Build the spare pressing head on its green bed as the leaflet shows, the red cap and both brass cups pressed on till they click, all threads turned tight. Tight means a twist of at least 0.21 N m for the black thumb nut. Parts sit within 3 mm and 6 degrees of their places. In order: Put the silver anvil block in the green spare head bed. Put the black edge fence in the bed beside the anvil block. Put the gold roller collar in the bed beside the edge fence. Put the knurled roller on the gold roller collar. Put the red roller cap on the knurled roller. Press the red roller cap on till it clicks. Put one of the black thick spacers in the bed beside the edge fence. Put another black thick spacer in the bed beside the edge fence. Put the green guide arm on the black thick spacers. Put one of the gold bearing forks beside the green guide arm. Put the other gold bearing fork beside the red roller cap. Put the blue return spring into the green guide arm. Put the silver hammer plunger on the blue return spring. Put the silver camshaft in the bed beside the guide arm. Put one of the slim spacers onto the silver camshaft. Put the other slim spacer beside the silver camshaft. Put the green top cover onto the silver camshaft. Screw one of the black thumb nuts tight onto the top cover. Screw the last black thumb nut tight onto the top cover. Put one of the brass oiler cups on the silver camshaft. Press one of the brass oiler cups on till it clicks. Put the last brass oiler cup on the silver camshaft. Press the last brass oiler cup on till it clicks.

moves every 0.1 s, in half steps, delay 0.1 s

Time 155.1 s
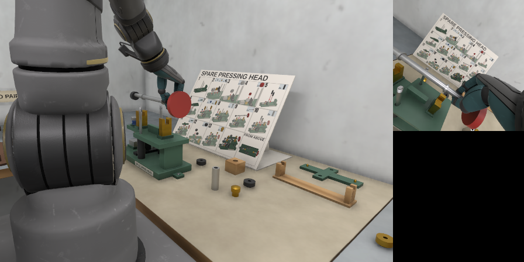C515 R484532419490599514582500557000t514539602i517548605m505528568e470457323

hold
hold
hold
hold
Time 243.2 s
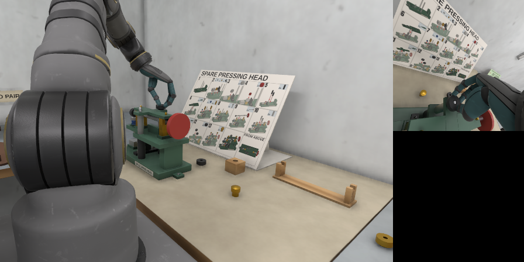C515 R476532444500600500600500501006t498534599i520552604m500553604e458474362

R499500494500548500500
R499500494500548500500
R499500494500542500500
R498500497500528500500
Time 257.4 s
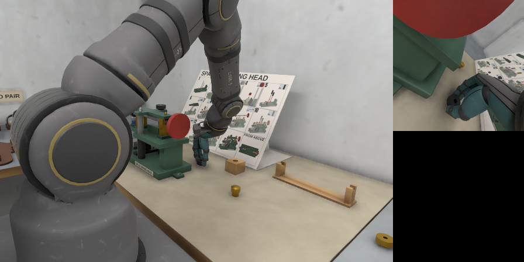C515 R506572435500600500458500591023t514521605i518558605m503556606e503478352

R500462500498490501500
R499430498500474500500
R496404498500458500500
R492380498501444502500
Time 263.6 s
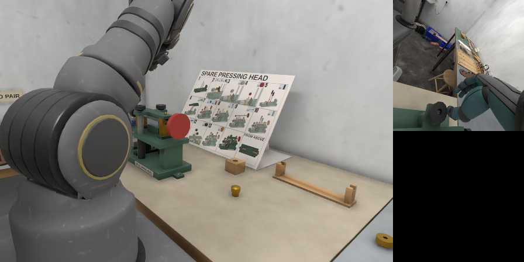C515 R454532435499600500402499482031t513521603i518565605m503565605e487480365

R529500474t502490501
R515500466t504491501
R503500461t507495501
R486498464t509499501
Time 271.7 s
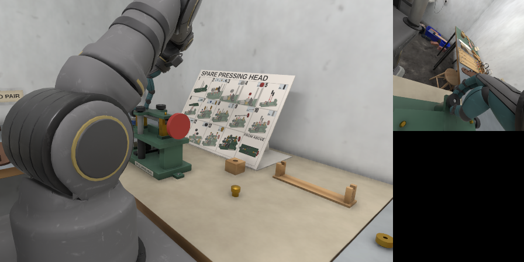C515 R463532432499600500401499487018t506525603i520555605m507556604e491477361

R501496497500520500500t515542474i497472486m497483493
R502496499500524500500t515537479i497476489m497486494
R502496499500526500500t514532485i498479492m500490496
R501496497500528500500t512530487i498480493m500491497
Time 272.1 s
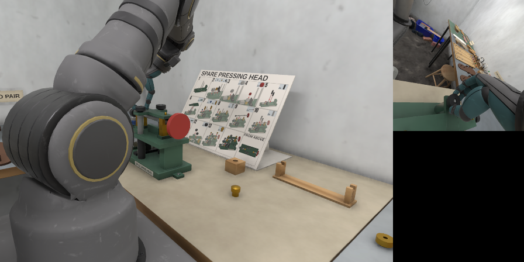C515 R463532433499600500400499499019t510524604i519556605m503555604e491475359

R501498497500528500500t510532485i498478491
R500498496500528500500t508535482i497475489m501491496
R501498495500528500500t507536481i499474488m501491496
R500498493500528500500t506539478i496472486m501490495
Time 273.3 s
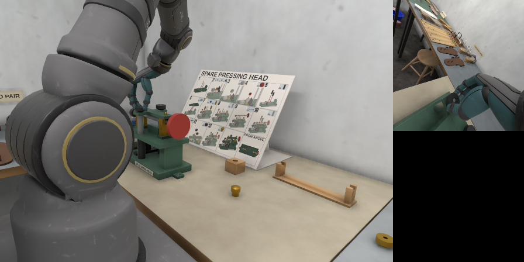C515 R463532433499600500413499550019t515524604i518557605m503553604e486466347

R500496496500538500500t505539478i499471486m501490496
R500496496500540500500
R498496497500544500500
R498496497500546500500
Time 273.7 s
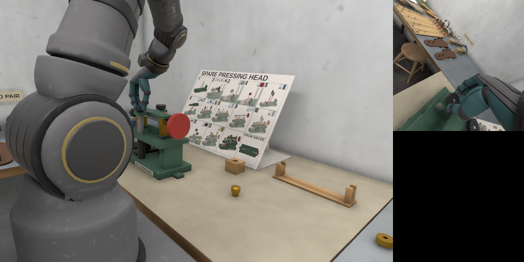C515 R463532433500600500427499569019t515524604i517557605m502553604e482463342

R498496497500546500500t505538479i499472487m502491496
R498496497500546500500
R499496498498546501500t504537480
R498496497498548501500
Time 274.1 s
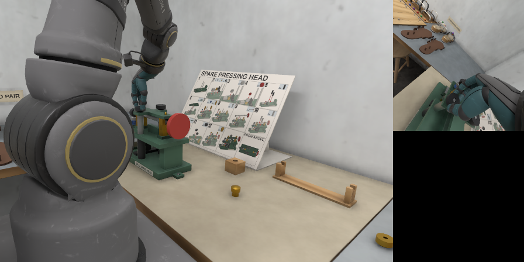C515 R463532432500600500450499587019t514524604i519557605m503554604e477460337

R499496498500548500500
R499496498500548500500
R500496500500546500500t508537480
R500496500500546500500
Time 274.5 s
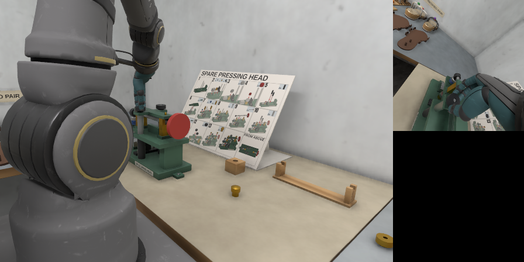C515 R463532432499600500481500598019t511524604i520557605m503555605e472458333

R500496500500546500500
R500496500500548500500
R500496500500548500500
R500496500500548500500
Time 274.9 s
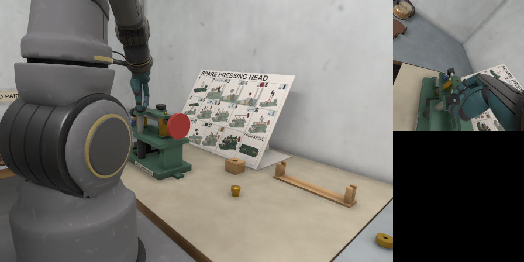C515 R463532432499600500507500600019t512524604i520557605m503555605e470458332

R500496500500546500500
R500496500500546500500
R500496500500546500500t509537479i497472486m500488495
R501496502500548500500
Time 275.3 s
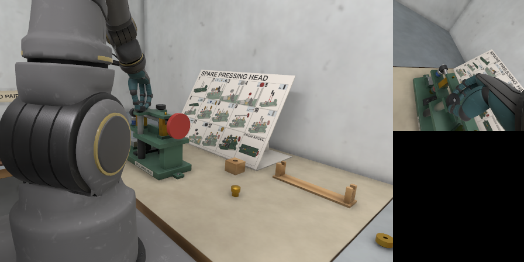C515 R463532432499600500535500594019t512524604i520557605m503555605e469458333

R501496502500548500500
R501496502500540500500
Rt506539478i499471486m502490496
hold
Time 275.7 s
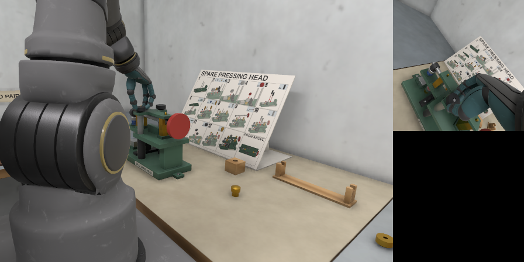C515 R463533432499600500559501581019t515524604i517557605m502553604e468459337

hold
hold
R502500499
hold
hold
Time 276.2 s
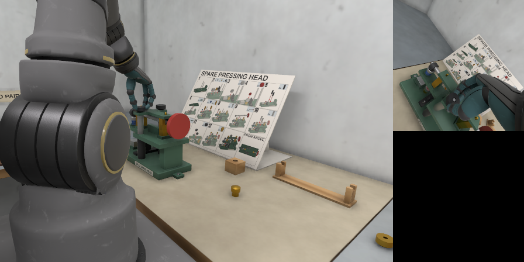C515 R463533432499600500560500580019t515524604i518557605m503554604e468459337

Rt504538479
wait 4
Rt503537481i498472487m501491496
Rt501519493i499486495m500496498
Rt501500500i499500500m500500501
Rt500499500i499501500m500501500
Rt500499500i500501500m500502500
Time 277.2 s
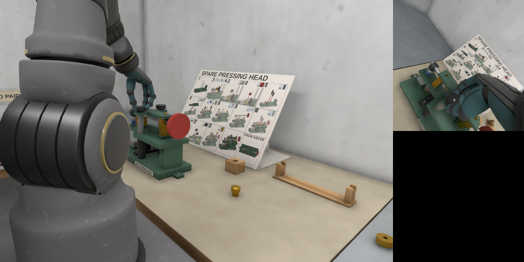C515 R463533432500600500560500580021t515523604i519558605m503554604e468459337

Rt500499500i500501500
Rt500497500i500503500m500503500
Rt499490500i500509500m500510500
Rt499491500i499509500m501510501
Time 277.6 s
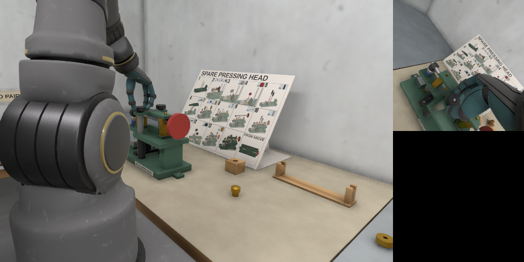C515 R463533432499600500560501580027t515520604i518561605m503558605e468459337

Rt499495500i499504500m501506500
Rt499499500i499499500
R503496501500494500500i500497500
R501496502500484500500
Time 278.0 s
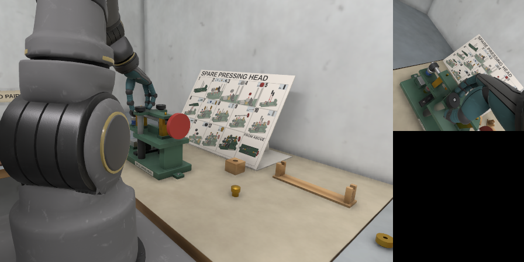C515 R463533432499600500559501581040t513513604i518566606m504565605e468459337

R501496502500464500500
R500498500500444500500
R502498499500426500500
R503498498500418500500
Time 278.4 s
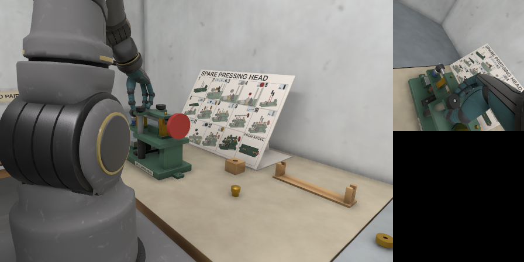C515 R462532432500600499538501592040t513513604i518565606m504565605e469459335

R503498498500416500500
R504498500502414499500
R503500501503412501500
R503498501501410502500
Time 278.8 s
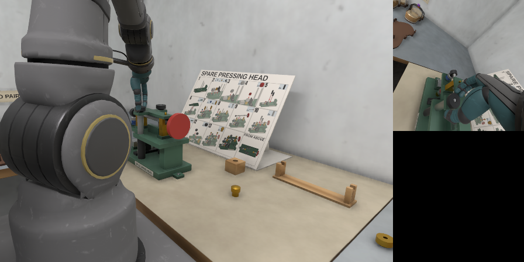C515 R463532432500600499487501599040t513513604i518565606m504565605e471458333

R501498502501408502500
R500498500501408502500
R501498502501408502500
R502500499501408502500
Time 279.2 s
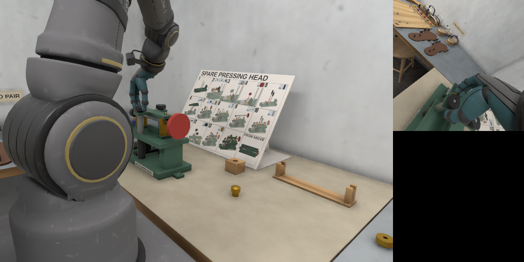C515 R463532432500600500436500577040t513513604i518565606m504565605e478460339

R502500499500408500500
R503500498500410500500
R502500499500412500500
R502500499500416500500
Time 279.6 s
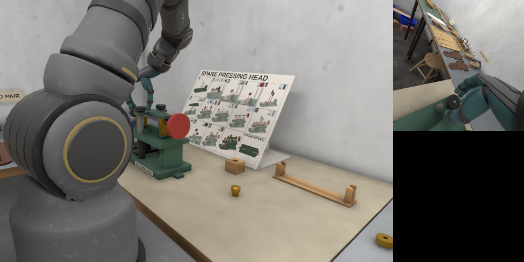C515 R463532432500600500404500529039t513513604i518565606m504565605e487467350

R502500499500426500500
R502500499500446500500
R503498498500466500500
R501498497500484500500
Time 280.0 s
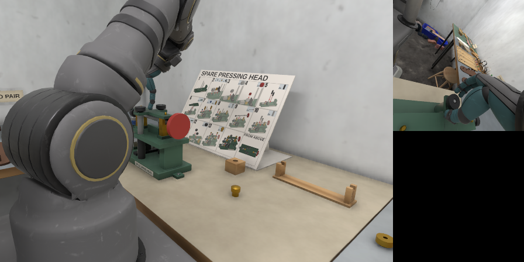C515 R463532432500600500401500487039t513513604i518565606m504565605e490476360

hold
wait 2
Rt499502500i500497500m500498501
Rt499508500i500492500m500493501
Rt500512500i500487500m500489500
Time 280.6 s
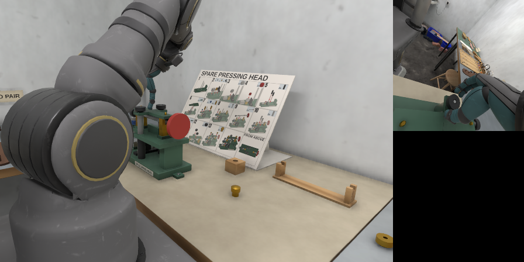C515 R463532432500600500402500483039t513513604i518565606m504565605e490478362

Rt500511500i500491500m500489500
Rt500504500i500496500m500494500
Rt501509498i499492498m500498499
Rt504532487i499477491m500490495
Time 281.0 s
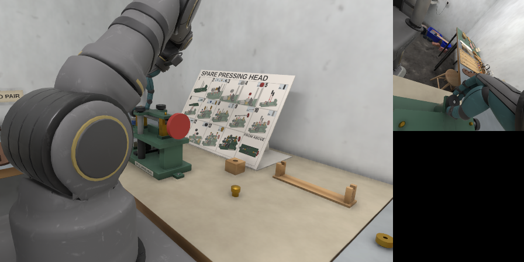C515 R462532432500600500401500483023t513520605i518557606m504556606e490478362

Rt507547470i498465481m500483491
Rt509550462i498462476m501481490
R502498499500502500500t510550462i496461475m501480490
R501498497500504500500t510548465i497461477
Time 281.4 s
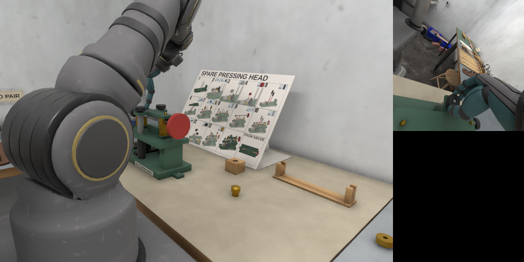C515 R463532433500600500401500483019t511524604i519555606m505555605e490478362

R502498496500510500500t510546469i496464480m498480491
R502498496500514500500t512543474i496468483m496482492
R502498499500518500500t513538480i496473487m497485494
R503498501500522500500t514532485i497477490m501488495
